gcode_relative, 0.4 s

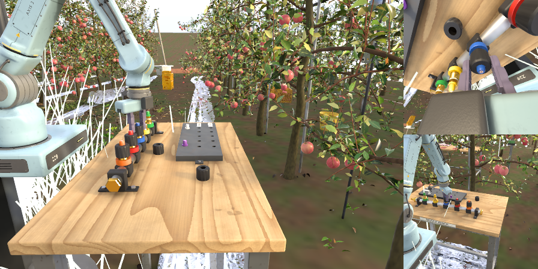R 459 -25 941, 0 0 -100, -59 -81 0, 32. Camera 638 -800 1155, 1 95 -30, 100 -1 0

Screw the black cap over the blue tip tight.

G91 G1 X5.9 Y-11.7 Z-0.3 A0.4 B-0.1 C-48.9 S22.2
